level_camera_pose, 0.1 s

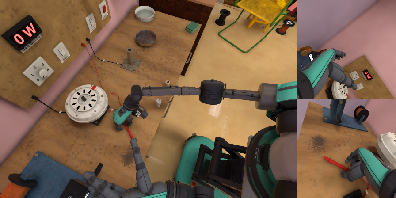R -104 741 206, 10 98 -17, -86 0 -51, 18, tips 15 23 124, 15 70 125, 6 44 74, -10 40 66, -22 39 60. L -72 348 21, -59 -6 80, 80 -1 60, 96, tips 15 12 123, 21 -106 124, 4 -106 125, -13 -107 122, -28 -104 102. Camera 1558, 2 89 45, 100 -2 0
R474685301510598483414500449018t500500500i500500500m500500500r500500500l500500500 L482587255441494580580499560096t500500500i500500500m500500500r500500500l500500500

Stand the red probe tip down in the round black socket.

R474687301510598482414500449018t501501500m499500499l501500500
